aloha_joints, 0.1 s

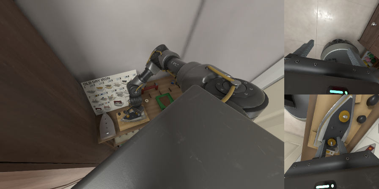R joints 73 29 -125 102 -49 -24 -127, 396 -235 860, 0 1 -100, 96 28 0, 34. L joints 0 4 129 38 3 -41 118, -57 452 570, 0 0 -100, 93 -36 0, 110. Torso joints 924. Base. Head -40 55. Camera 105 -47 1609, 44 -37 -82, -64 -77 0
[-0.004, 0.065, 2.248, 0.657, 0.048, -0.711, 2.061, 1.00, 1.266, 0.513, -2.179, 1.789, -0.860, -0.411, -2.214, 0.31, 0.924, 0.000, 0.000, 0.000, -0.697, 0.959]

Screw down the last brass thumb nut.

[-0.004, 0.066, 2.248, 0.656, 0.048, -0.711, 2.061, 1.00, 1.307, 0.481, -2.258, 1.797, -0.808, -0.400, -2.702, 0.31, 0.924, 0.000, 0.000, 0.000, -0.697, 0.959]
